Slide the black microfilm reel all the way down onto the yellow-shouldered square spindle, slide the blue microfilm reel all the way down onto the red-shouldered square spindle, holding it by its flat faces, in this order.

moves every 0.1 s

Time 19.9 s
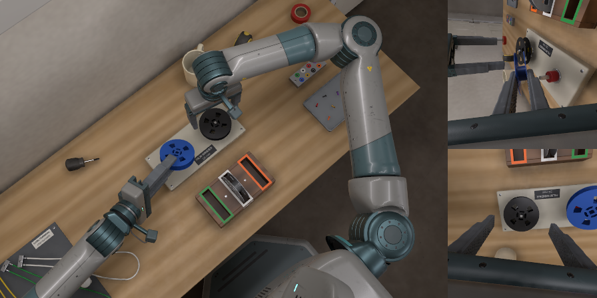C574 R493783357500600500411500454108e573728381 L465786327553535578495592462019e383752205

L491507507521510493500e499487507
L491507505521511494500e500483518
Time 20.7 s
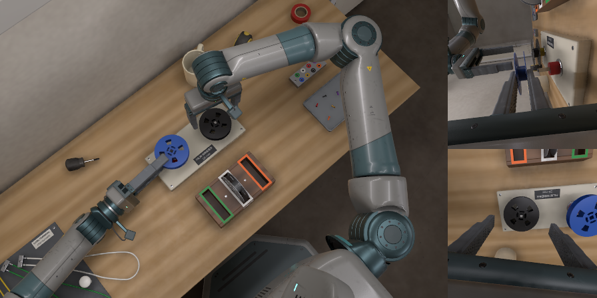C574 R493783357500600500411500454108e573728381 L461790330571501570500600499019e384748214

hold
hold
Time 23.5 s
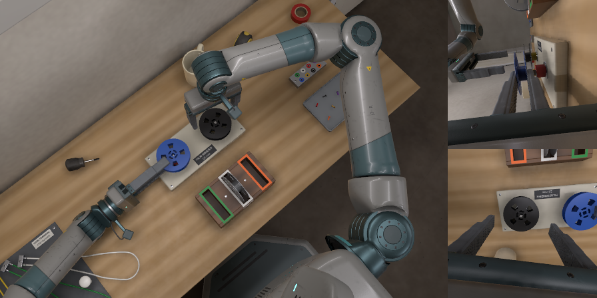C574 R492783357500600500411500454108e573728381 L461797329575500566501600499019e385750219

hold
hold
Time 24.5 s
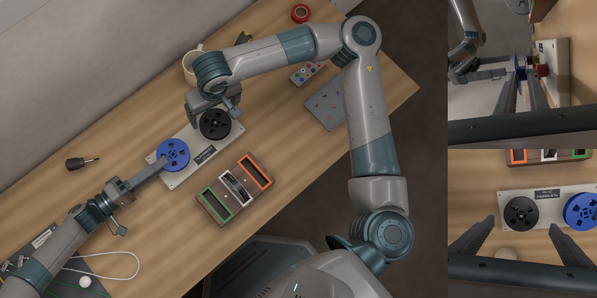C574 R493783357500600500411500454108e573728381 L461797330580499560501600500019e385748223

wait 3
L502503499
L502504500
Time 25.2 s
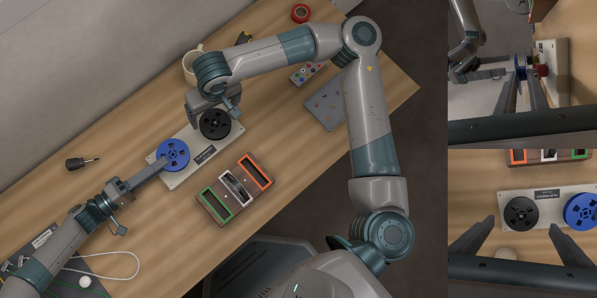C574 R493783357500600500411500454108e573728381 L461797330580498560501600501019e385748223

hold
L501499500500500500500
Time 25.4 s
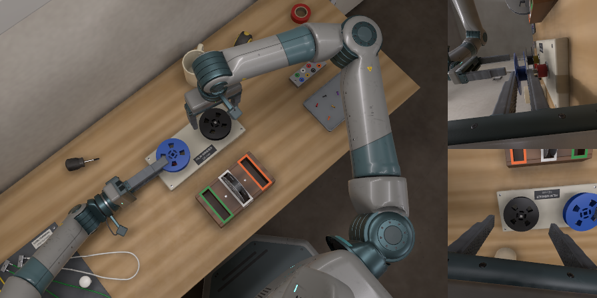C574 R493783357500600500411500454108e573728381 L460797330580497560502600501019e385749223

L502499500499500501500
hold
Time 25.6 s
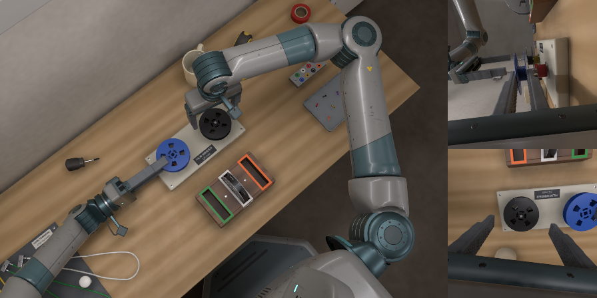C574 R493783357500600500411500454108e573728381 L460797330580497560502600501019e385749223

hold
hold
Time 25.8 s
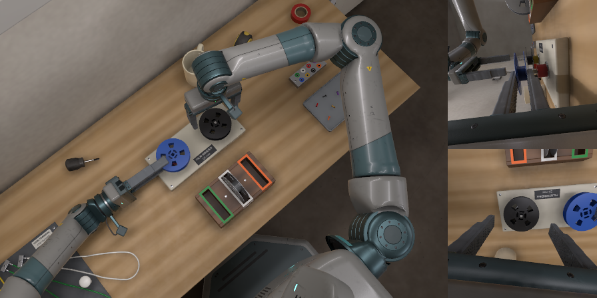C574 R492783357500600500411500454108e573728381 L460797330580498560502600501019e385748223

hold
L502500500499500501500
L503500500499498502500
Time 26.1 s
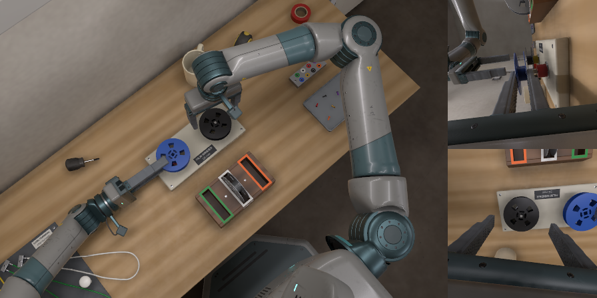C574 R492783357500600500411500454108e573728381 L460797330580499560501600501019e385748223

L503500499499496502500
L504500499499494502500
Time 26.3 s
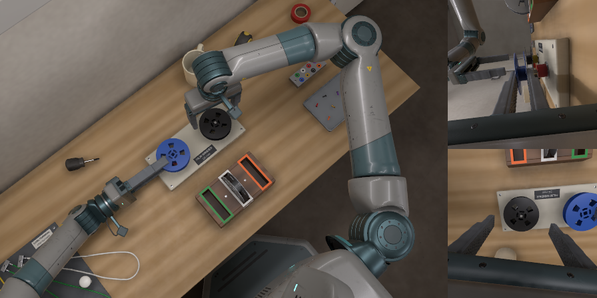C574 R492783357500600500411500454108e573728381 L461797330579500561500600500019e385748222

L504500499499493501500
L503501499499495501500
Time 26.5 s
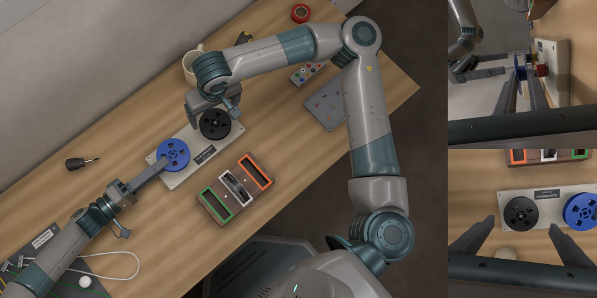C574 R492783357500600500411500454108e573728381 L461797329576501565500600500019e385749219

L503503499
L502504500
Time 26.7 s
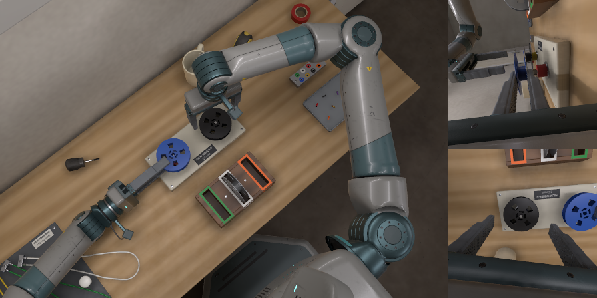C574 R492783357500600500411500454108e573728381 L461797329575501566499600500019e384750218

L502505500
L502504500
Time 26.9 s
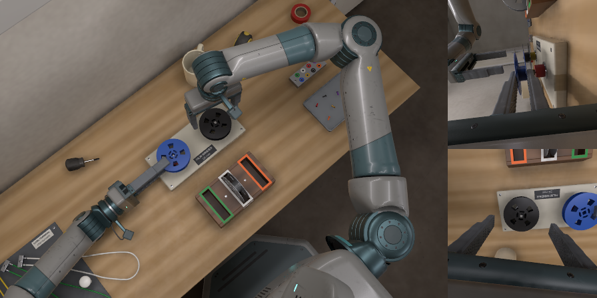C574 R493783357500600500411500454108e573728381 L461798329575501566499600499019e385751218

hold
hold
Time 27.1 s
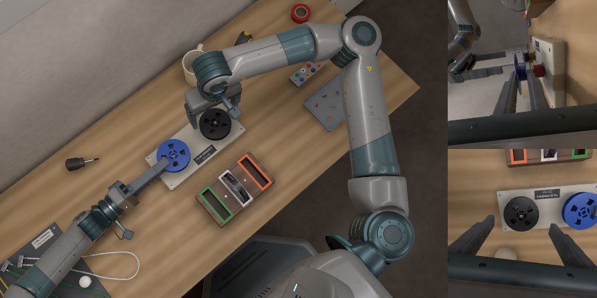C574 R492783357500600500411500454108e573728381 L461798329575501566499600499019e385751218

L502499500500500500508
L502500500
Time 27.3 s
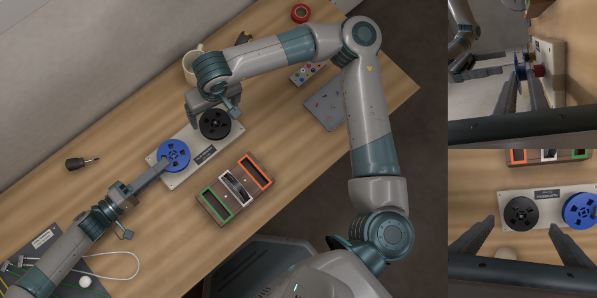C574 R493783357500600500411500454108e573728381 L461798329575501566499600499019e385751218

L502500500499500501500
L502501500498500502500
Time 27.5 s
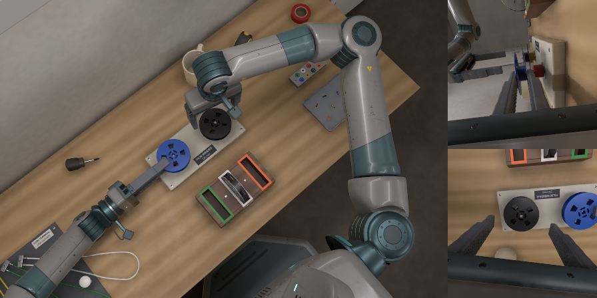C574 R492783357500600500411500454108e573728381 L461799329575502566499600499020e385751218

L502502500497500503508
L502504500497500504500
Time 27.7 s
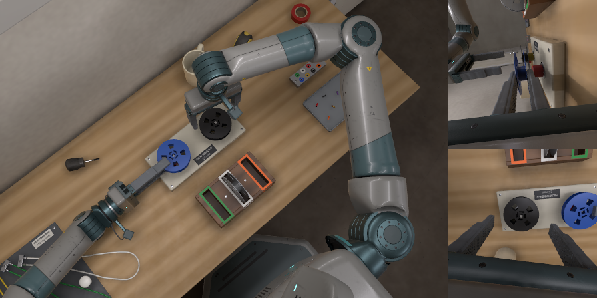C574 R492783357500600500411500454108e573728381 L461799329575503566498600498020e384750218

L502507499496500505500
L502509499495500506500
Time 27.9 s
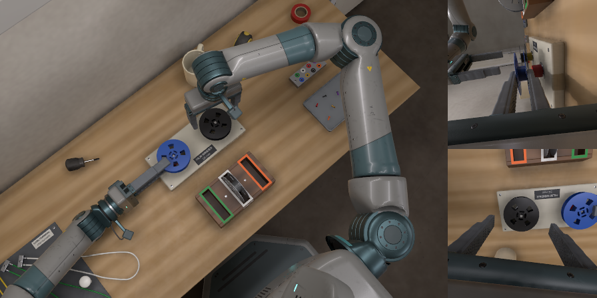C574 R493783357500600500411500454108e573728381 L461799329575506566496600496020e384748219

L502509499495500506508
L501510500494500506500
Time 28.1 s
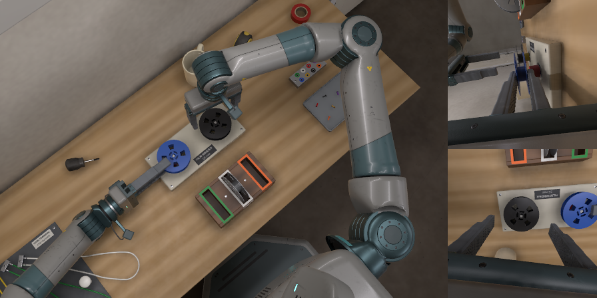C574 R493783357500600500411500454108e573728381 L461801329574509566493600494021e384747219

L501509499495500506508
L501509499
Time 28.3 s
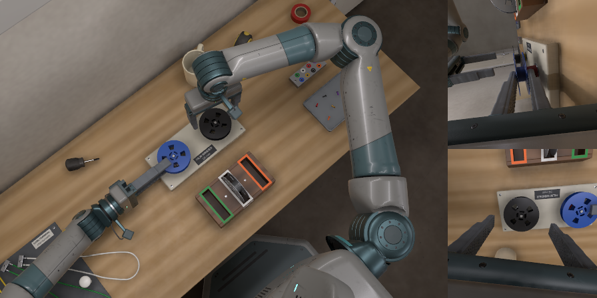C574 R493783357500600500411500454108e573728381 L461802329574513566490599492022e384745220

L501507499497500503508
hold
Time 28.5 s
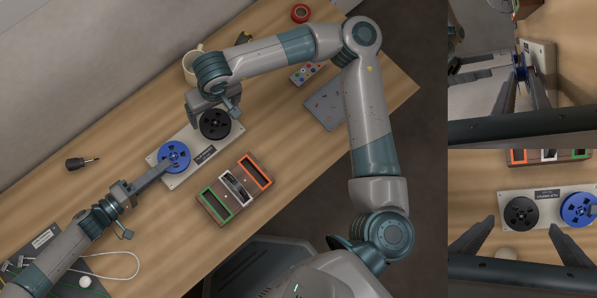C574 R493783357500600500411500454108e573728381 L461803329574515566489599490023e384745220

hold
L502503500499500501508
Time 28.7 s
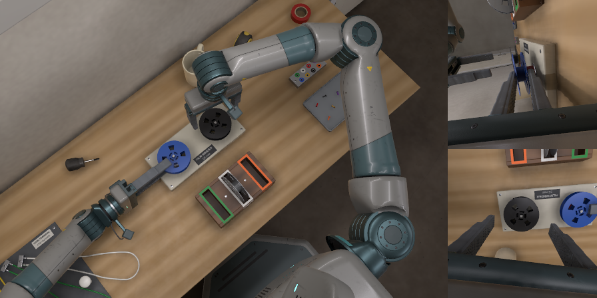C574 R493783357500600500411500454108e573728381 L461803329574515566489599490023e384745220

hold
hold
L502501500499501501510
